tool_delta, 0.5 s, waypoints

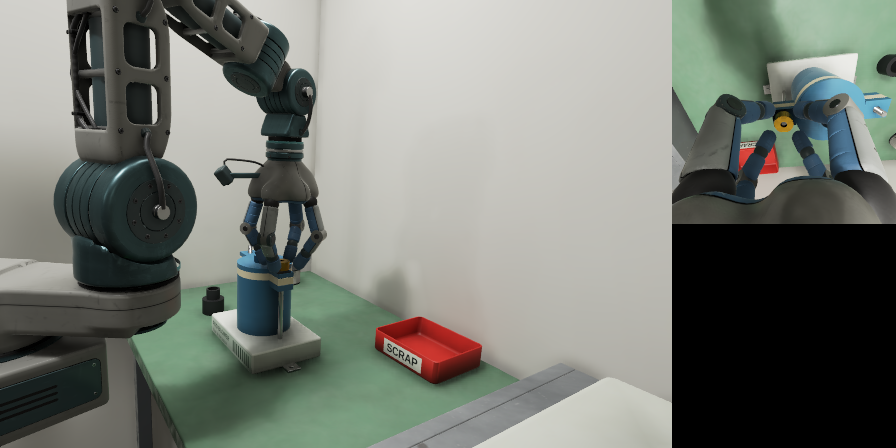R -79 197 713, 0 100 0, 29 0 96, 39, tips 0 -29 158, 29 0 157, 0 29 157, -29 0 157. Base. Camera 375, 1 19 98, 100 -5 0

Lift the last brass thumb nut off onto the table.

R500500500500500637501t500500500i500500500m500500500r499500500 B500500500
